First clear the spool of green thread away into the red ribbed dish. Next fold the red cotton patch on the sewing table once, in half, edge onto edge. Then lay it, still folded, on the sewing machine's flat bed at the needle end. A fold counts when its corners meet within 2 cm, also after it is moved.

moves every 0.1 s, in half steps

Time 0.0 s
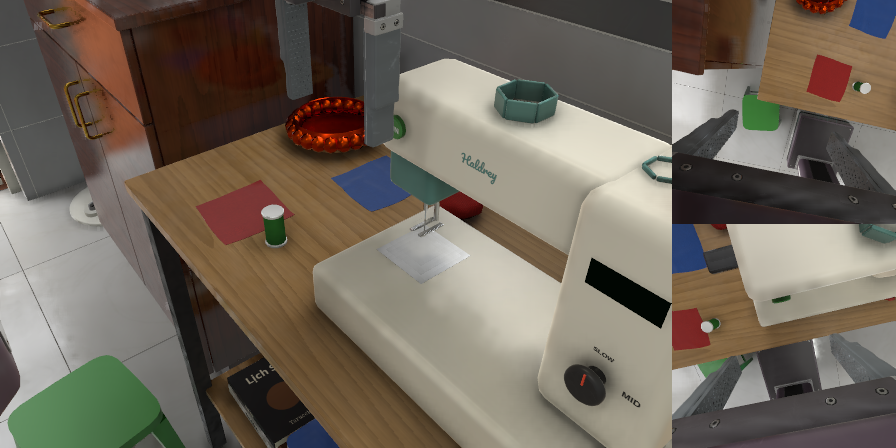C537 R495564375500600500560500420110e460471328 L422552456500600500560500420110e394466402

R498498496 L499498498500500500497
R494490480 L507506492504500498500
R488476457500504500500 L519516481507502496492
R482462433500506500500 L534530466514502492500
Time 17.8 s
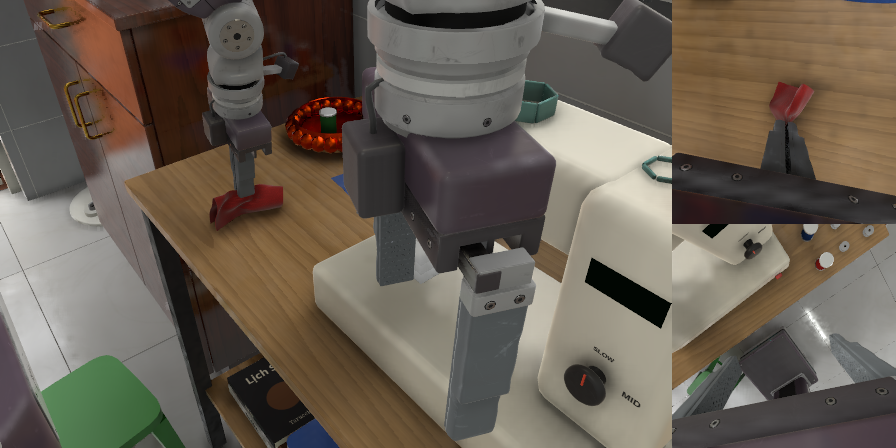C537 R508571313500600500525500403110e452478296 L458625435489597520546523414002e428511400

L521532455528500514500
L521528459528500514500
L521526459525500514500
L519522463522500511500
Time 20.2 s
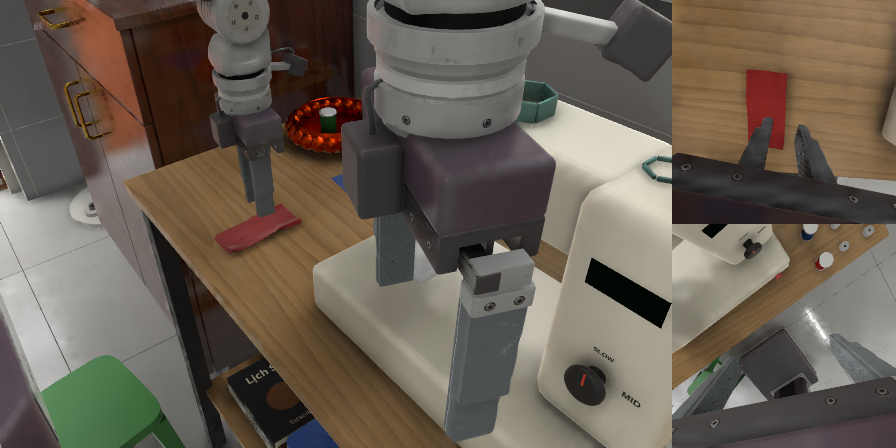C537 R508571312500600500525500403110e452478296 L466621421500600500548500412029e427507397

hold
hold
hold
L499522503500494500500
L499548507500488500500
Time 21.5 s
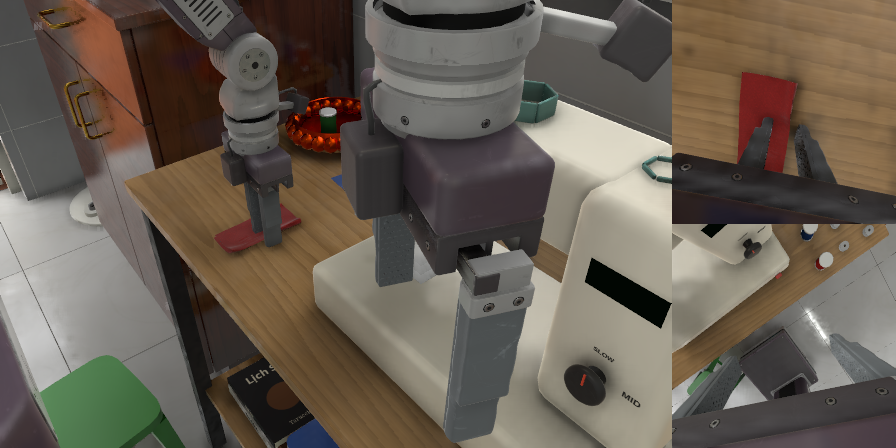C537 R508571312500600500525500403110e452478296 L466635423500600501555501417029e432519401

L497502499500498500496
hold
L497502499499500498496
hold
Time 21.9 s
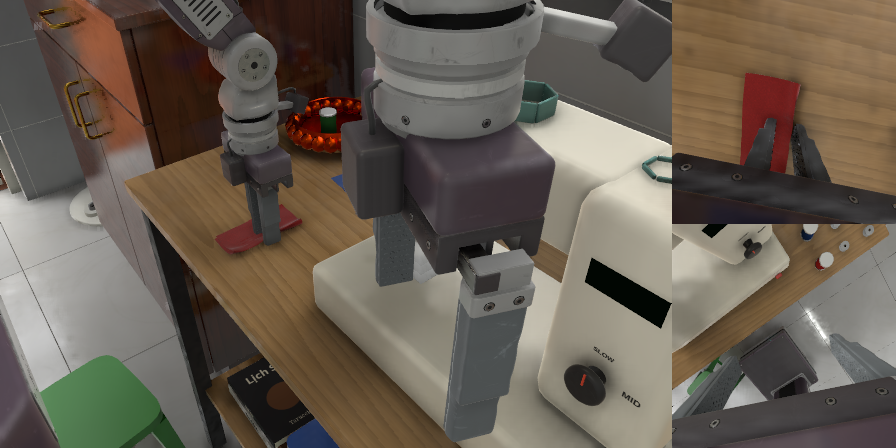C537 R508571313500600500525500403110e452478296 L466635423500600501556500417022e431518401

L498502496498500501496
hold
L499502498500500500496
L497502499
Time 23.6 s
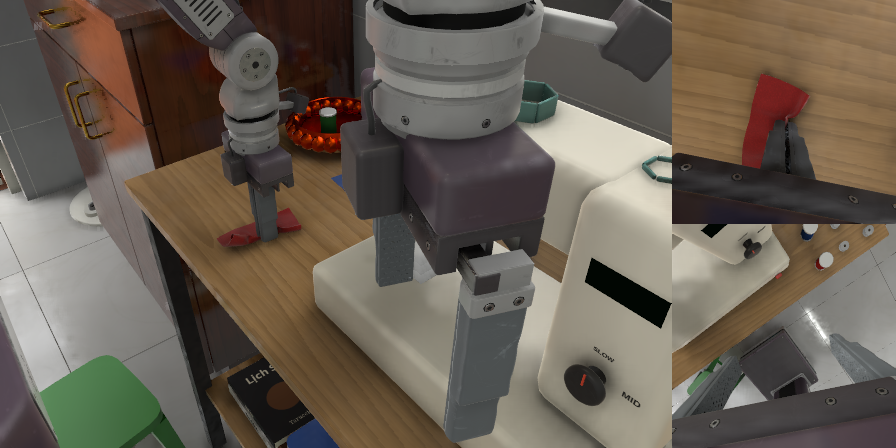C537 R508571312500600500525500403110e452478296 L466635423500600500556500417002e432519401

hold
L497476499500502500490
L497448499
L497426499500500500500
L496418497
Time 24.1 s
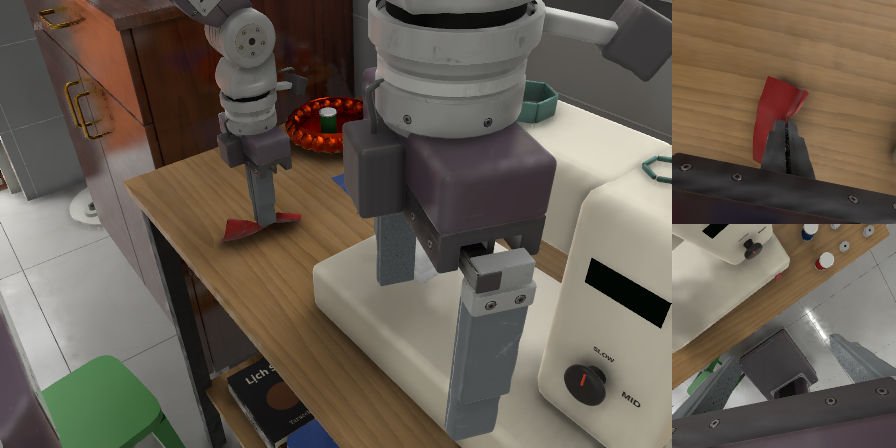C537 R508571313500600500525500403110e452478296 L466626423500600501555500417002e429512399

L499424498
L499442498
L497468499
L498488501
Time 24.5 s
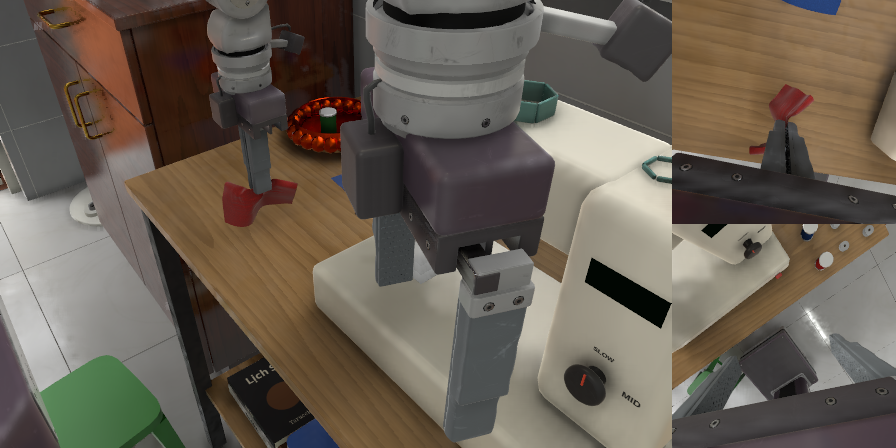C537 R508571312500600500525500403110e452478296 L466614423500600500556500417002e425505397

hold
hold
hold
hold
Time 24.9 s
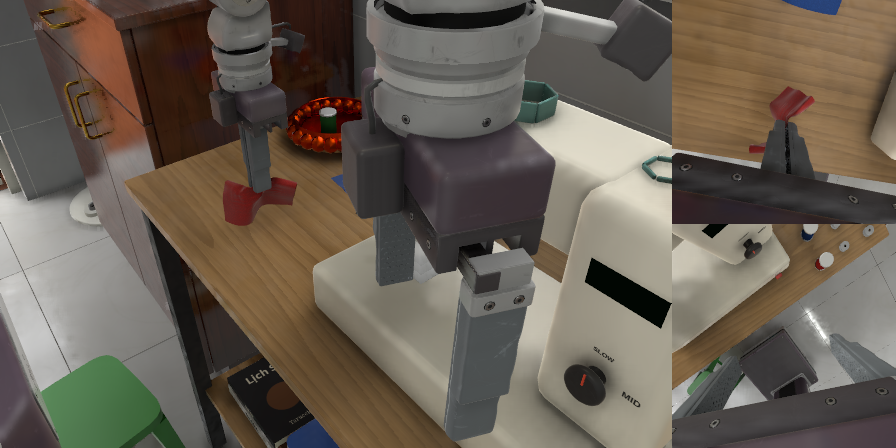C537 R508571313500600500525500403110e452478296 L466614423500600500556500417002e425505397

hold
hold
L497500499
hold
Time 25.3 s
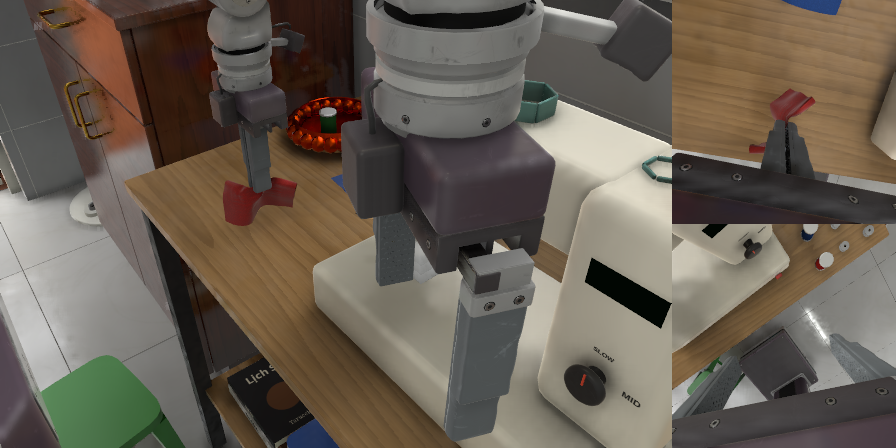C537 R508571313500600500525500403110e452478296 L466614423500600500556500417002e425505397

hold
hold
hold
hold
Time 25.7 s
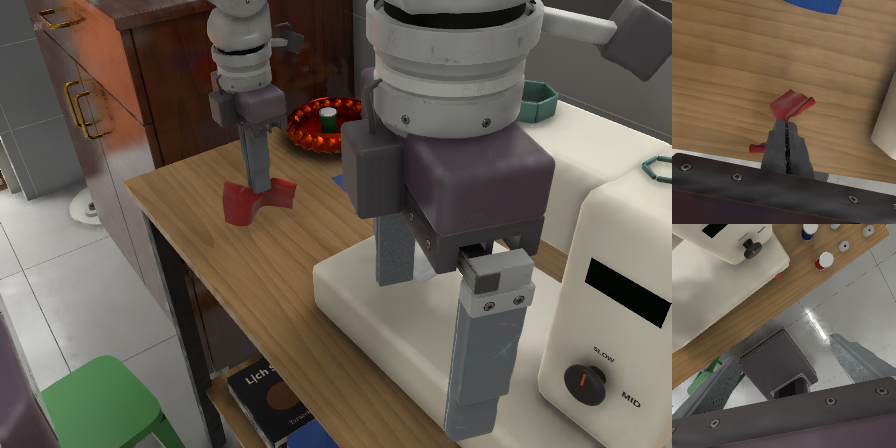C537 R508571313500600500525500403110e452478296 L466614423500600500556500417002e425505397

hold
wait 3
L486510521
L472524540
L467534545
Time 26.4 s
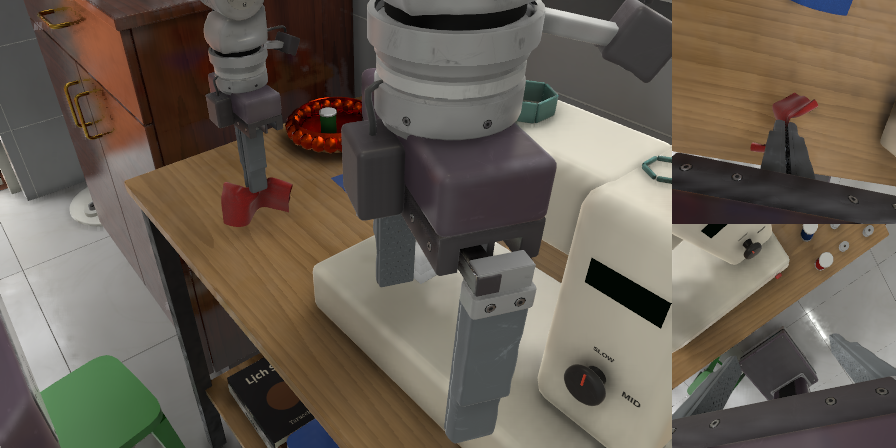C537 R508571312500600500525500403110e452478296 L463617427500600500556500417002e424506400

L472536538
L492534511
L510530481
L521522464505500502500
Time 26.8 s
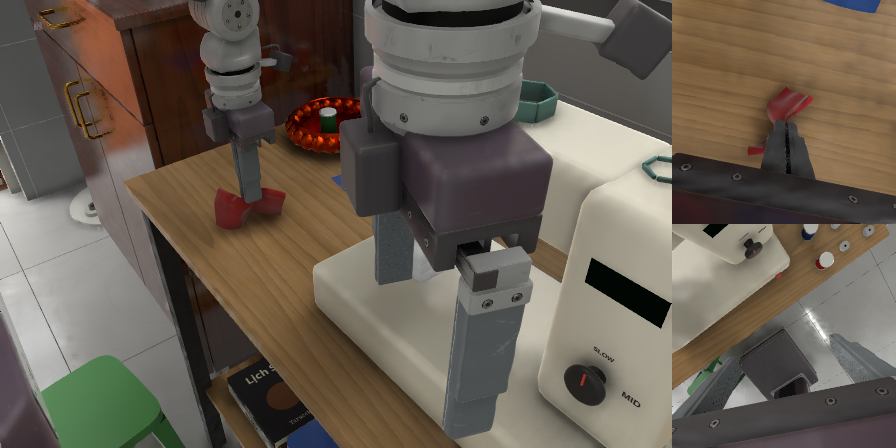C537 R508570313500600500525500403110e452478296 L461623431500600500556500417002e426511403

L523518458507500505500
L519518460514500509500
L512520464521500514500
L506520469528500519500
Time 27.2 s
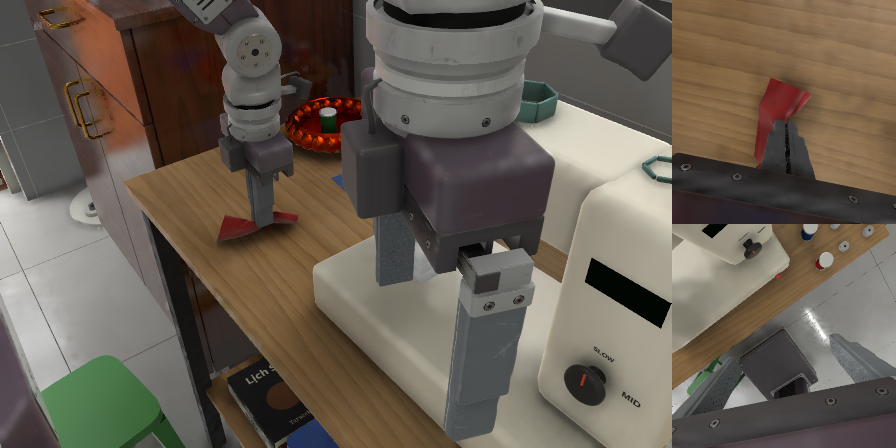C537 R508571313500600500525500403110e452478296 L465629422493599510555513418002e432514395

L504518473531500520500
L498516476531500520500
L494514480531500520500
L494510485527500517500
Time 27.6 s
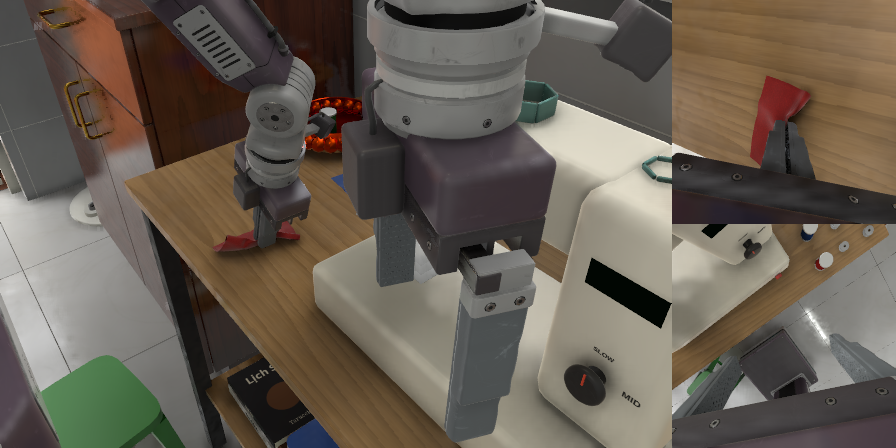C537 R508571312500600500525500403110e452478296 L466633417478592532551539423002e441521384

L494506489523500513512
L494502494514500509500
hold
hold
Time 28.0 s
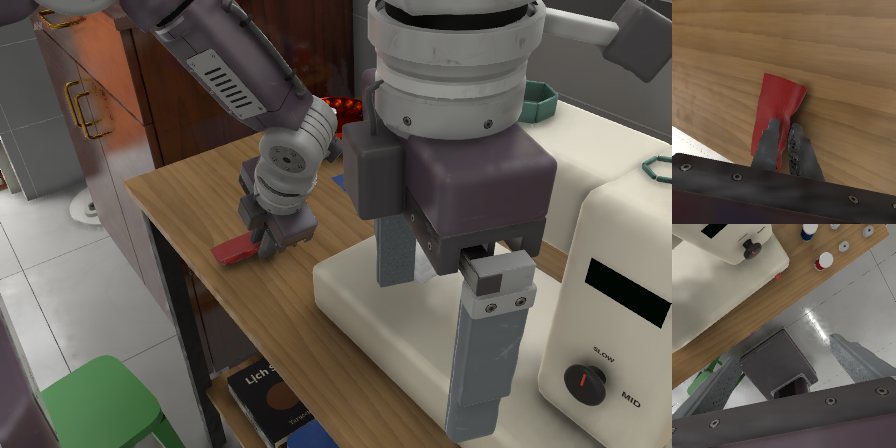C537 R508571312500600500525500403110e452478296 L465633415472586542548551428014e443526379

L497496499497500499500
L502480492493500495500
L509462486485500490503
L505460488476500486500
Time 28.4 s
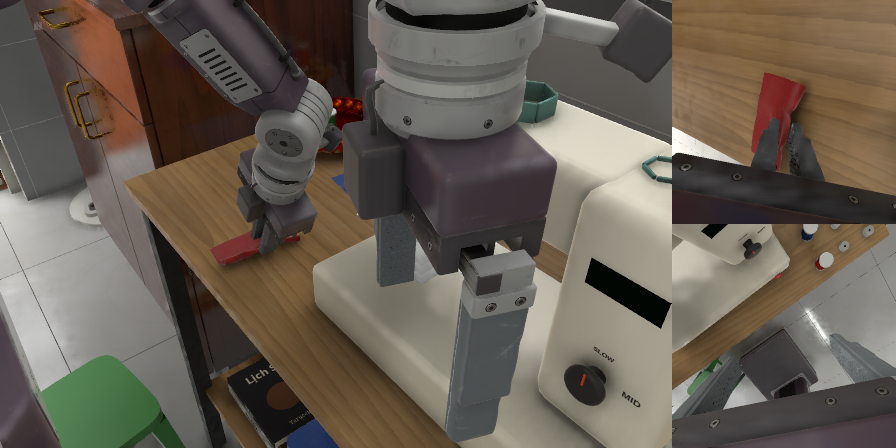C537 R508571312500600500525500403110e452478296 L466630414475589538550545426014e441521379

L498468496473500483506
L495476503472498481500
L494480506472498481503
L495482507472500481500
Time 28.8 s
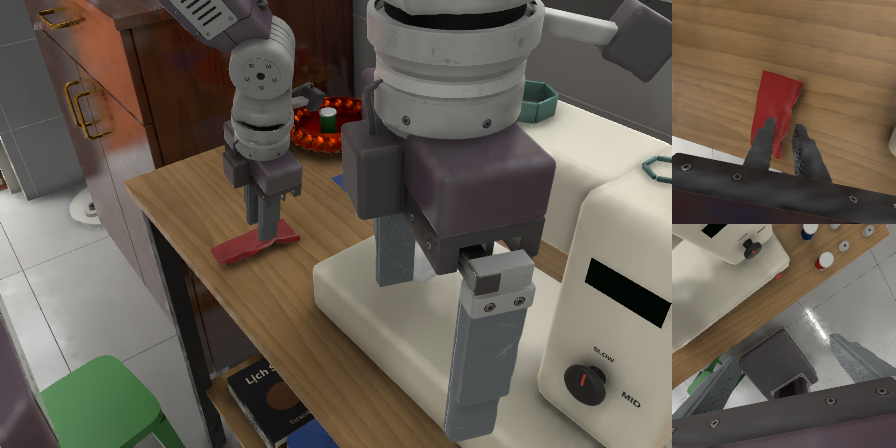C537 R508571312500600500525500403110e452478296 L466624414488598518555522419023e434510387

L494482506473500483500
L496484505476500486500
L497488504483500489500
L496494502492500493500
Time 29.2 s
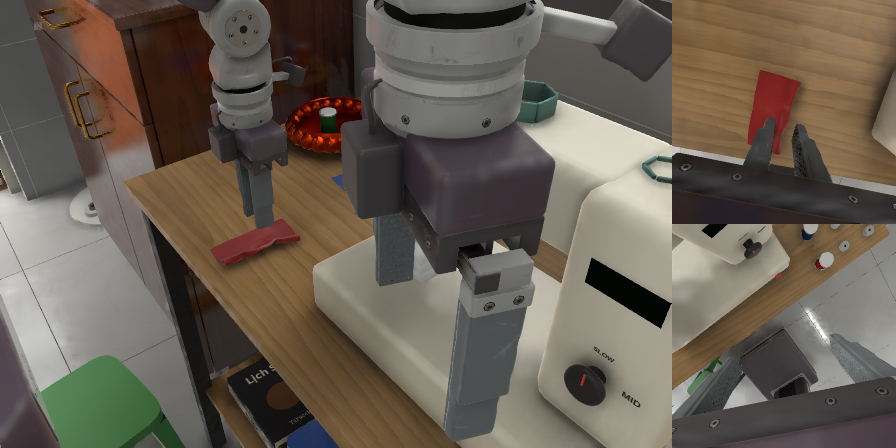C537 R508571313500600500525500403110e452478296 L466621415499600502556502417023e428506393

hold
hold
hold
L494522506500502500500
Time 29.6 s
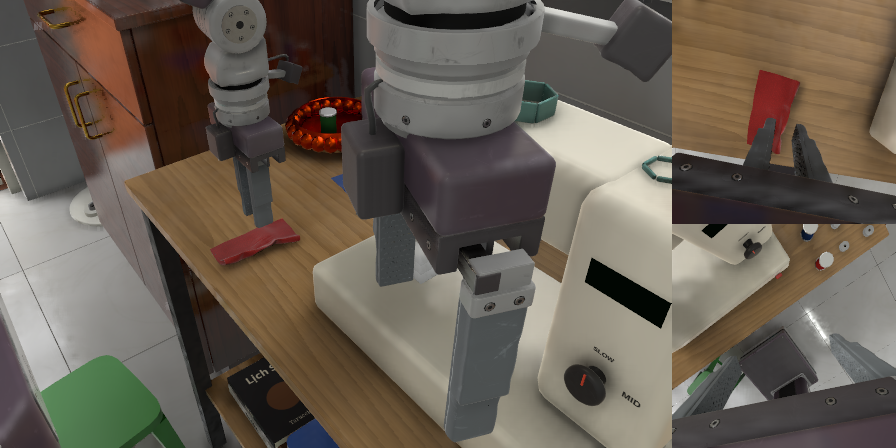C537 R508571312500600500525500403110e452478296 L465621415500600501556501417023e428506394

L490548510
L487558509500502500500
L490552507500504500500
L495540503
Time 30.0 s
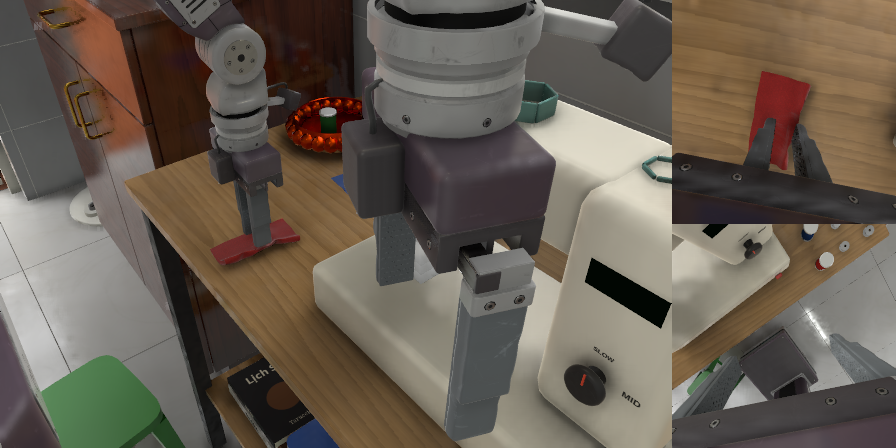C537 R508571313500600500525500403110e452478296 L464632417500600500554500416023e431513397

L498530501
L497516499
L497504499
L497504499500500500496
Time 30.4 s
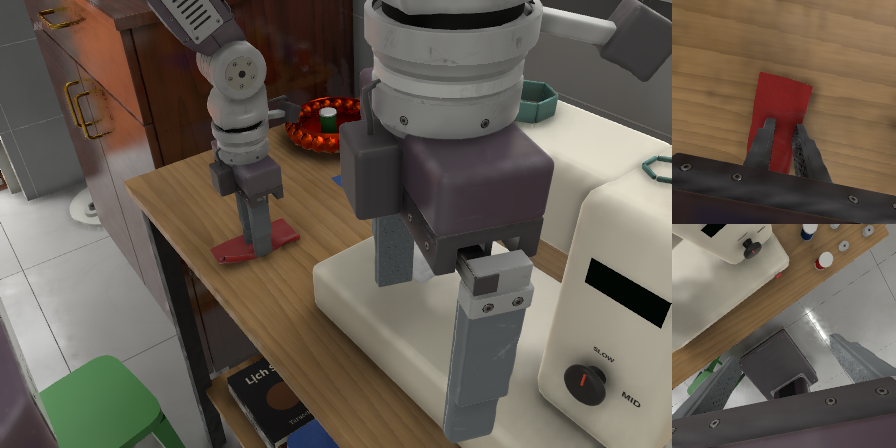C537 R508570312500600500525500403110e452478296 L464635417500600501554500416023e432516398

hold
L497504499500500500496
L497504499500500500496
L496504500500500500496
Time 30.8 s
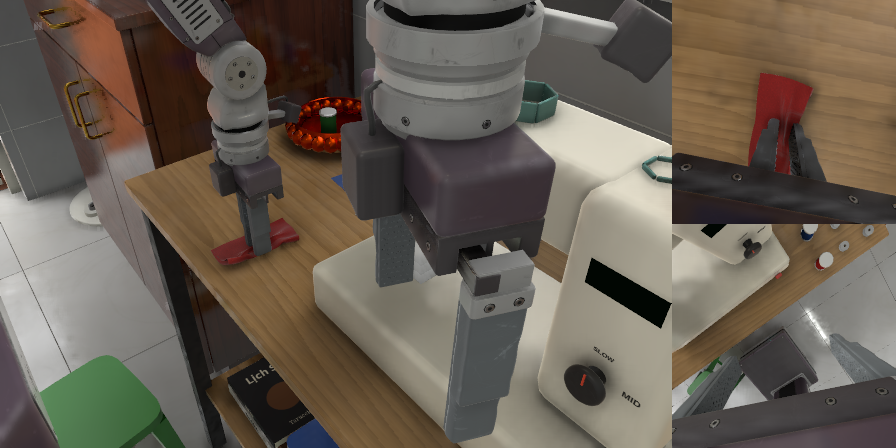C537 R508571312500600500525500403110e452478296 L464635417500600501554500416015e432515398

L496504500500500500496
L497504499500500500496
L497504499500500500497
L497504499500500500497
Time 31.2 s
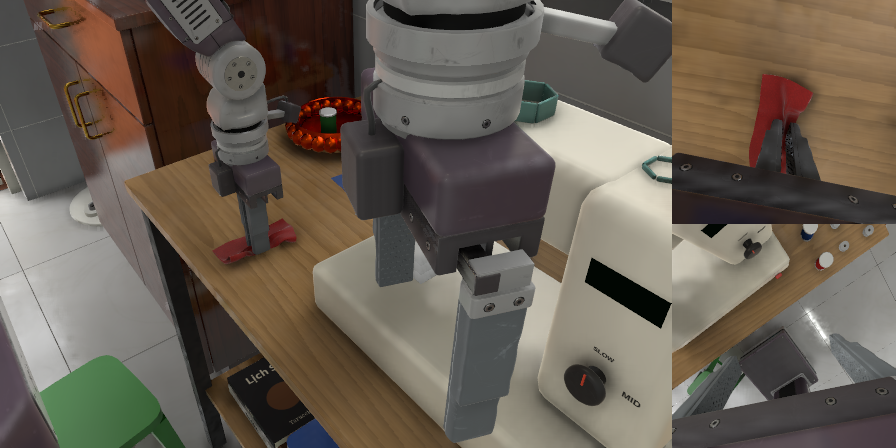C537 R508571312500600500525500403110e452478296 L464635417500600501554500416008e432515398

hold
L497504499498498501497
hold
L497504499500500500500
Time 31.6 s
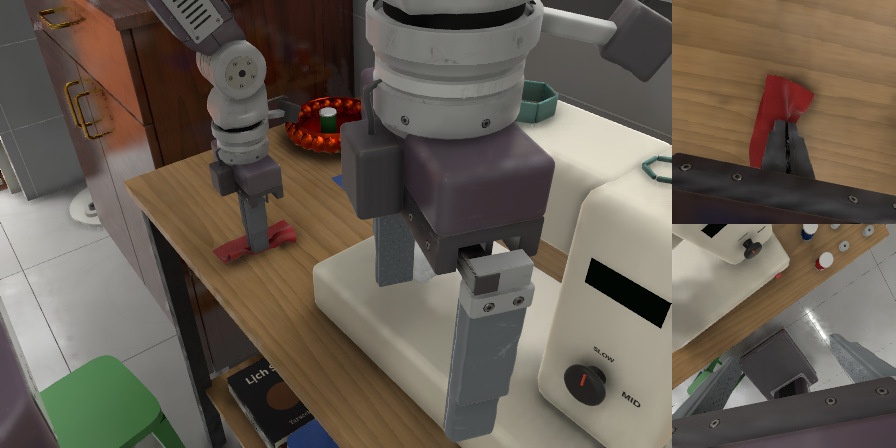C537 R508571312500600500525500403110e452478296 L464635417500600500554500416002e432515398

hold
hold
L497504499500500500506
hold
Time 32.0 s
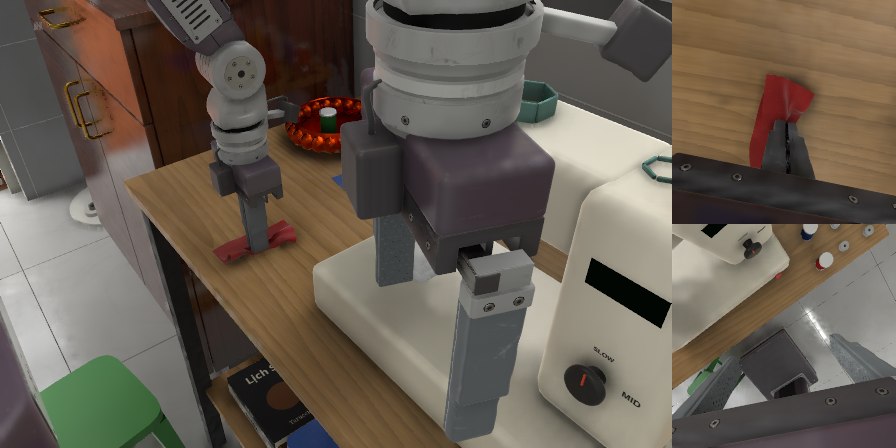C537 R508571312500600500525500403110e452478296 L464635417500600500554500416002e432515398

hold
hold
hold
L498500501
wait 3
L497498499
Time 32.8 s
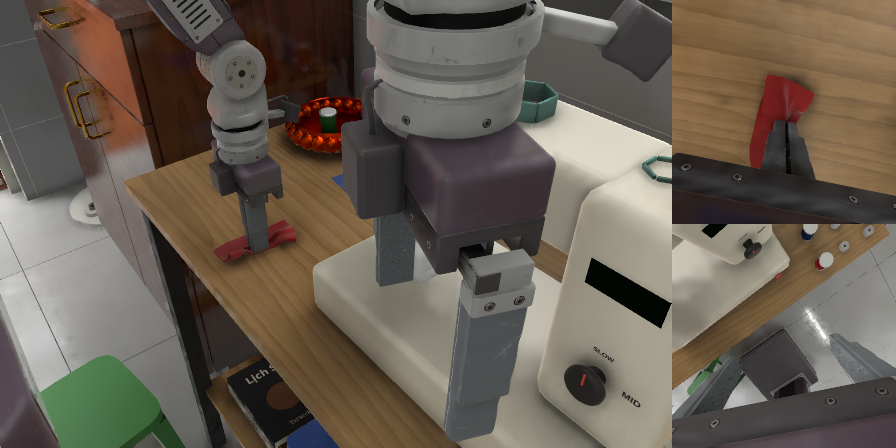C537 R508571312500600500525500403110e452478296 L464635417500600500554500416002e431515398

hold
hold
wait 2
L500500500500500500510
hold
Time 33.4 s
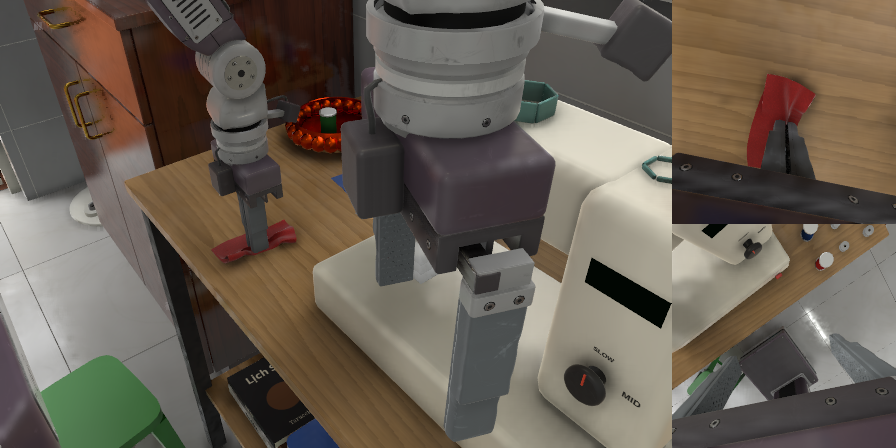C537 R508570313500600500525500403110e452478296 L463635417500600500554500416002e431515398

hold
hold
L497498499500500500513
hold
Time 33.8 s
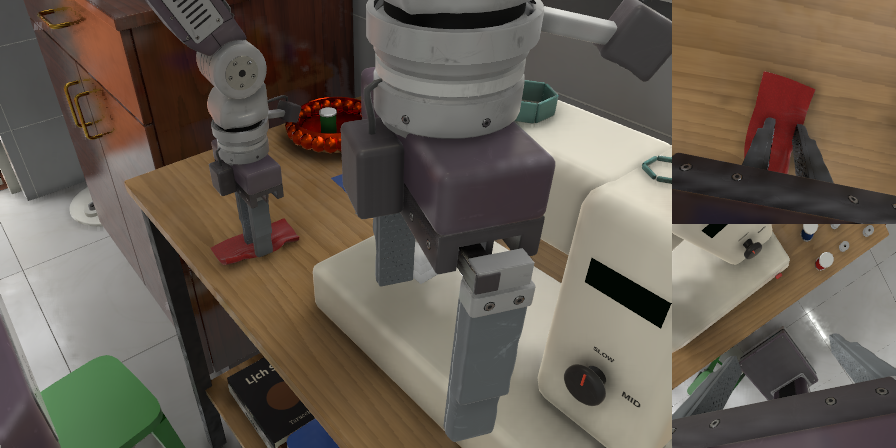C537 R508571313500600500525500403110e452478296 L464635417500600500554500416025e431515398

hold
hold
L499488498500500500504
L501466497
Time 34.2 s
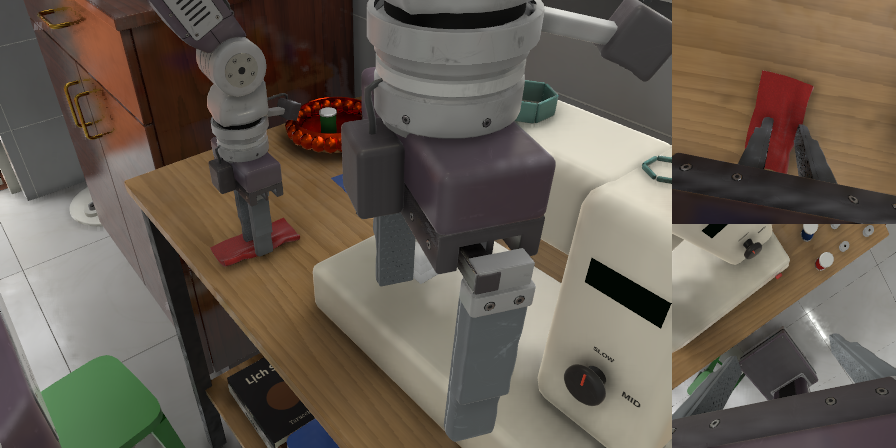C537 R508571313500600500525500403110e452478296 L464633417500600500554500416029e431515398

L502448495500500500509
L502438492
L502452492
L502476495
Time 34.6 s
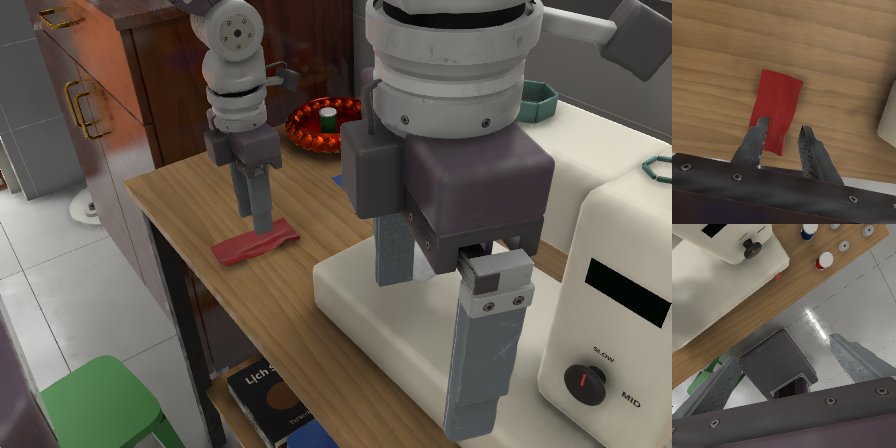C537 R508570312500600500525500403110e452478296 L464623415500600500554500416038e428507395

L499494498
hold
hold
L499502498504500491500
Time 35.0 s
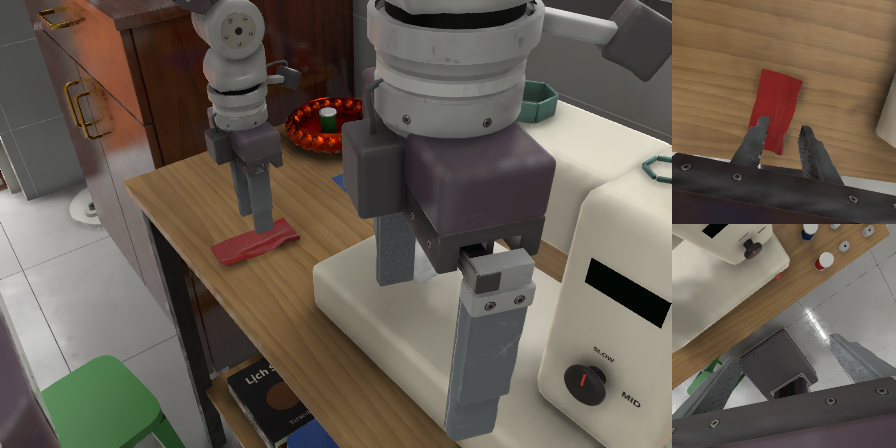C537 R508571313500600500525500403110e452478296 L465623416501600501554500416038e428507395

L502506499511500483497
L502510499514502476500
L502514499516502471500
L504514498517502468496
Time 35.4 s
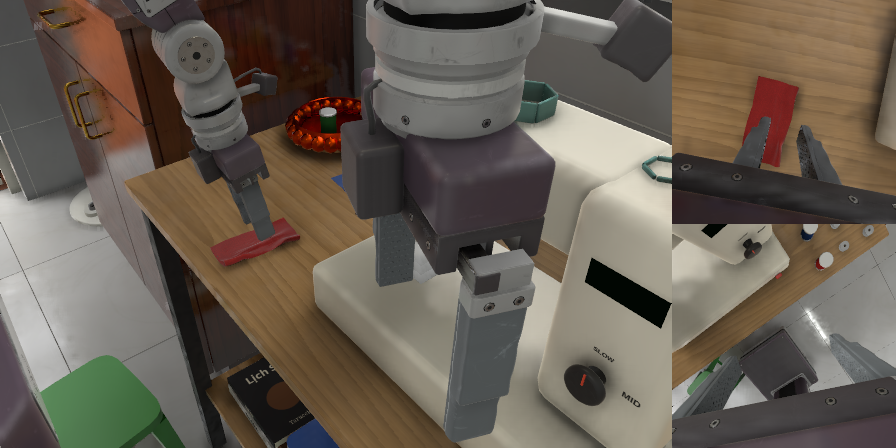C537 R508571312500600500525500403110e452478296 L465626415519598511553499415032e426503393

L504510495517502468495
L504510498519502467500
L503512501520502469500
L504514498522500473500
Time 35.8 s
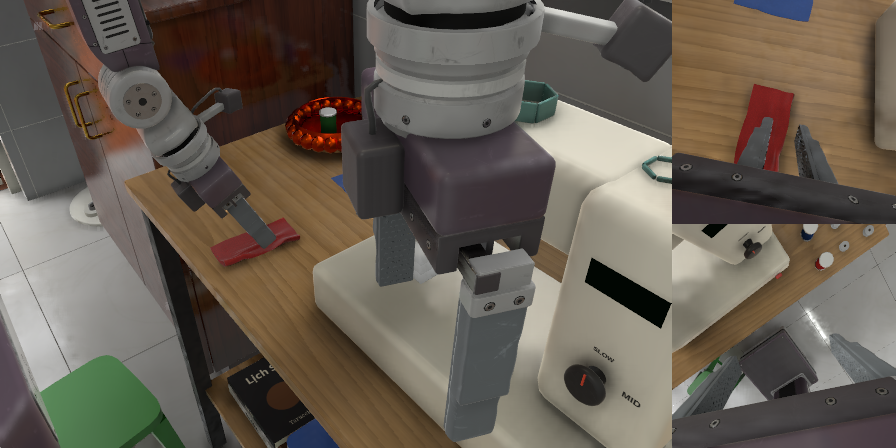C537 R508571313500600500525500403110e452478296 L466629415540588523552499414030e427505393

L502518499522498477500
L501524502515498485500
L501526502507500492500
L500516500
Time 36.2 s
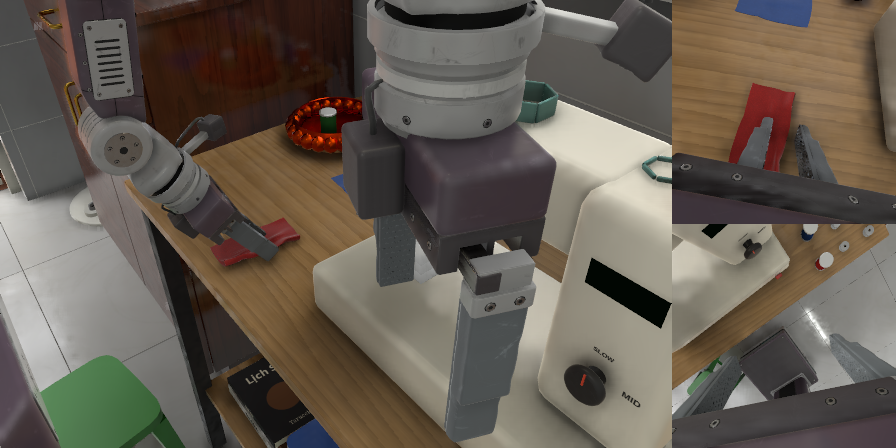C537 R508571313500600500525500403110e452478296 L467634415548582531552502415030e433514394

hold
L497502499
hold
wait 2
L497504499498500501496
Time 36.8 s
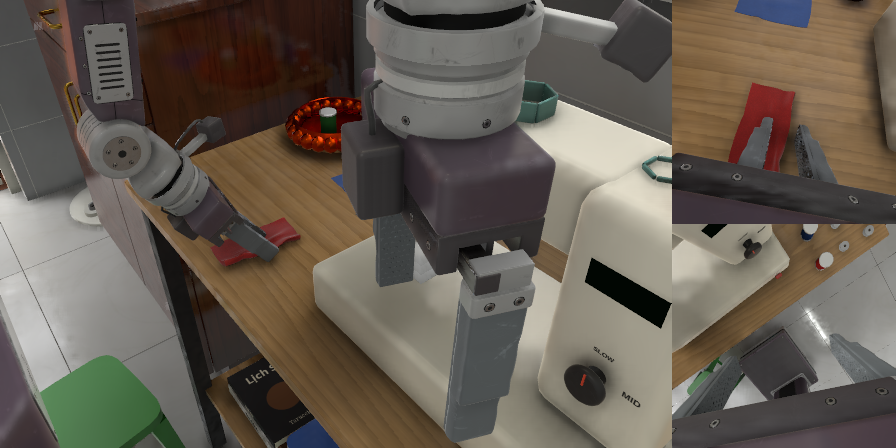C537 R508571312500600500525500403110e452478296 L467634415549581532552502415030e434515394

hold
L497504499498500501496
hold
L499504498498500501496
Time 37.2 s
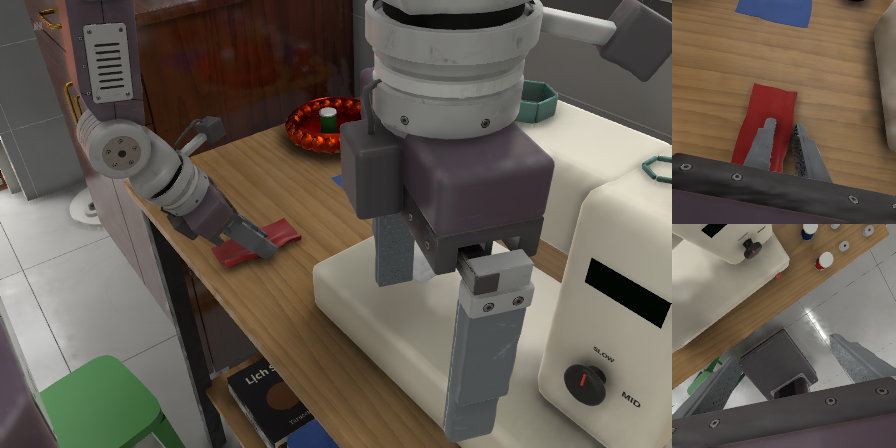C537 R508571312500600500525500403110e452478296 L467634415549581532552502415019e434515394

hold
L499504498498500501496
hold
L499504498498500501496
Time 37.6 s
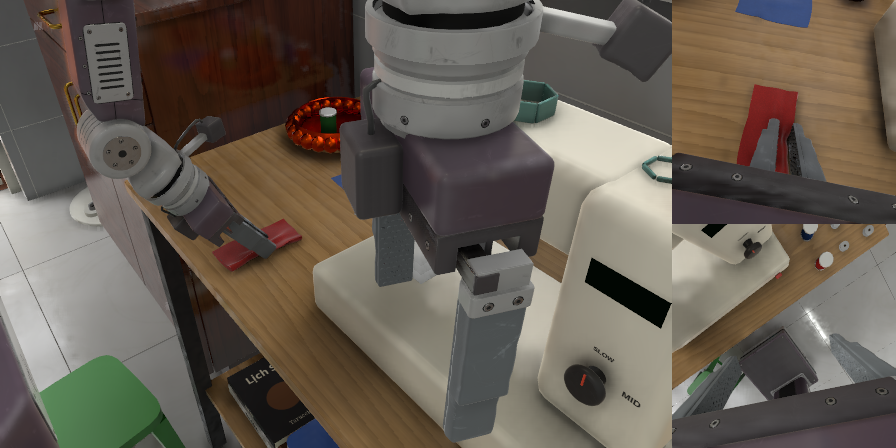C537 R508571312500600500525500403110e452478296 L467634415548581532552502415011e434515394

hold
L499504498498500501497
hold
L499504498498500501497
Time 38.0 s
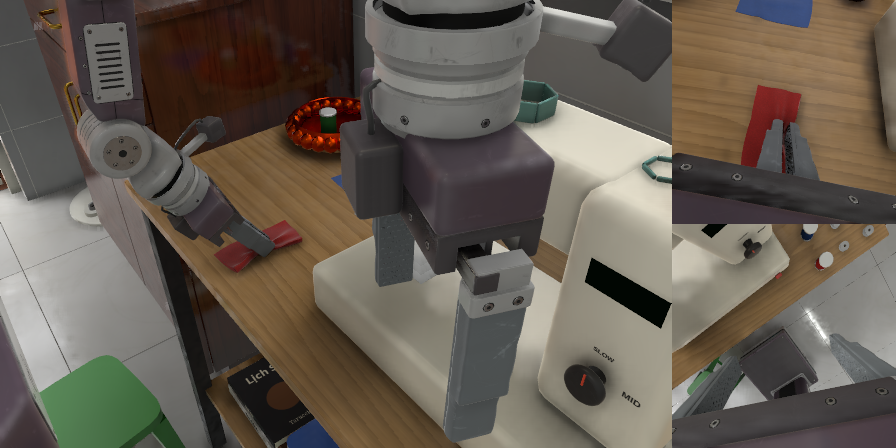C537 R508571312500600500525500403110e452478296 L467634415548581532553502415002e434515394

hold
hold
hold
L496486502490500494500
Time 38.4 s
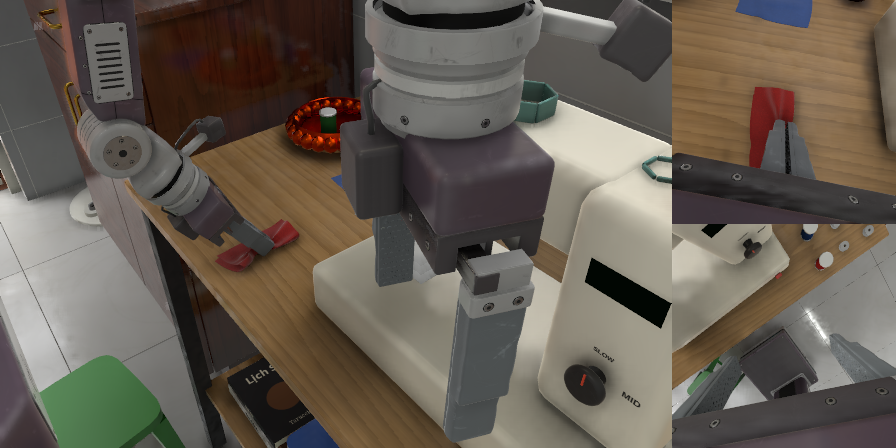C537 R508571312500600500525500403110e452478296 L467634415549582531553501415002e434515394

L496464505481500490500
L500440509474500485500
L507426508473500483500
L526418502480500488500
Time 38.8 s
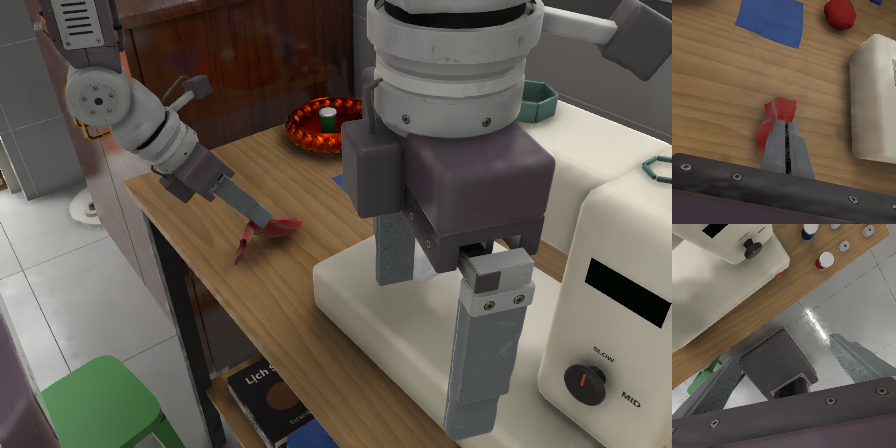C537 R508570313500600500525500403110e452478296 L468621417557580517552481417002e423505400

L549422494487498493500
L573438483497494499500
L582458476506490503500
L576472473509490504500
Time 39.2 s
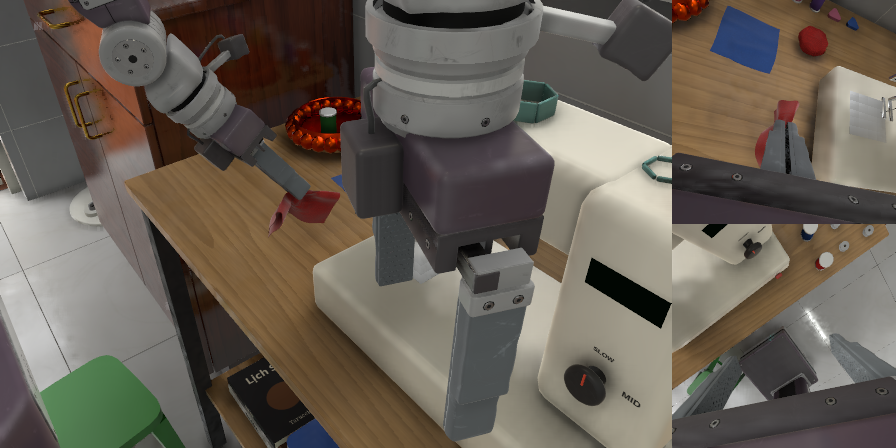C537 R508571313500600500525500403110e452478296 L483609413556580520556481420002e421496390

L559480475506492503500
L531488486
L509494495
hold
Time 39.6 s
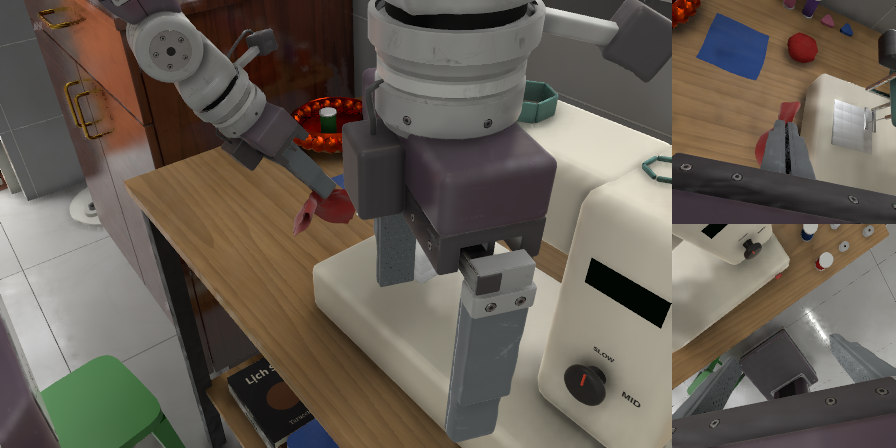C537 R508571312500600500525500403110e452478296 L489607410554581523559483421002e424496384

hold
hold
hold
hold
